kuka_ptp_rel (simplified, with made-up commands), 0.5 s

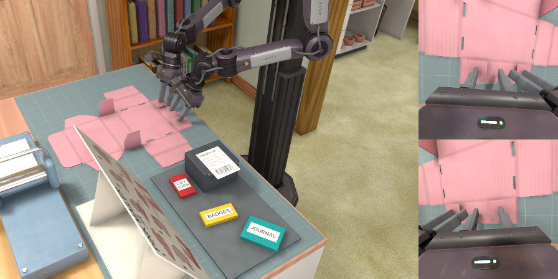R joints -14 2 -22 96 -4 -57 28, 413 -40 890, 36 24 -90, 0 -97 -25, 44. L joints -13 7 -24 97 -8 -56 35, 413 48 891, 36 -23 -90, 1 -97 25, 44. Torso joints 945. Base. Camera 974 1058 1711, -44 -64 -63, -84 55 4

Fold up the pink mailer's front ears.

R: PTP_REL {A1 3.97, A2 7.76, A3 -8.82, A4 8.03, A5 11.57, A6 -11.66, A7 -1.40}
L: PTP_REL {A1 3.34, A2 5.82, A3 -6.31, A4 8.04, A5 8.47, A6 -12.62, A7 -1.44}
